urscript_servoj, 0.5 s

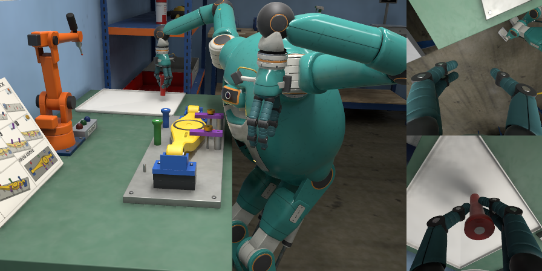R joints 92 141 -102 98 114 -66 -142, 194 -672 883, -1 0 -100, -38 92 0, 13, tips 0 -14 145, 12 15 146, -12 17 147. L joints 118 131 -75 121 -65 102 -119, 296 464 1034, 0 -1 -100, -76 -65 1, 59, tips 0 39 145, 12 -38 147, -12 -38 147. Torso joints 401. Base. Camera 728 1178 1330, -35 -87 -34, -93 37 3
servoj([1.6033, 2.4571, -1.7838, 1.7130, 1.9984, -1.1544, -2.4801]) # right
rq_move(229) # right
set_thumb([0.000, -0.014, 0.145]) # right
set_index([0.012, 0.015, 0.146]) # right
set_middle([-0.012, 0.017, 0.147]) # right
servoj([2.0536, 2.2813, -1.3062, 2.1195, -1.1360, 1.7824, -2.0778]) # left
rq_move(135) # left
set_thumb([0.000, 0.039, 0.145]) # left
set_index([0.012, -0.038, 0.147]) # left
set_middle([-0.012, -0.038, 0.147]) # left
set_torso([0.401])
set_base([0.000, 0.000, 0.0000])

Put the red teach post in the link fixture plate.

servoj([1.5612, 2.3896, -1.4893, 2.0602, 1.9148, -1.2263, -1.8706]) # right
rq_move(255) # right
set_thumb([0.000, 0.011, 0.132]) # right
set_index([0.012, -0.003, 0.137]) # right
set_middle([-0.012, -0.004, 0.138]) # right
servoj([2.0549, 2.2825, -1.3040, 2.1187, -1.1344, 1.7843, -2.0784]) # left
rq_move(133) # left
set_thumb([0.000, 0.040, 0.145]) # left
set_index([0.012, -0.039, 0.147]) # left
set_base([0.000, 0.000, 0.0001])
